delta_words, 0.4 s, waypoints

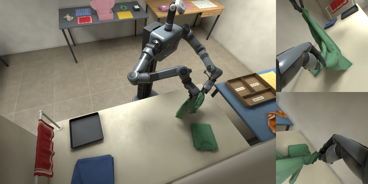R 428 817 553, 14 98 -16, 63 -21 -75, 0, tips 14 39 124, 24 50 125, 6 50 125, -13 48 121. L 634 1017 745, -11 98 -16, 57 19 80, 0, tips 6 -54 116, 23 -35 115, 6 -46 64, -14 -43 56. Base. Camera 1252, 3 81 59, 100 -4 0

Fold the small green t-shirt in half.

R left 1 up 15 near 1 tipnear 2 ccw 1 tipright 1t509542476i498475487m500486491r500500500 L right 20 up 54 away 14 tipnear 1 ccw 2 tipleft 1t515481490i499512490m500501500r500500500 B500500500
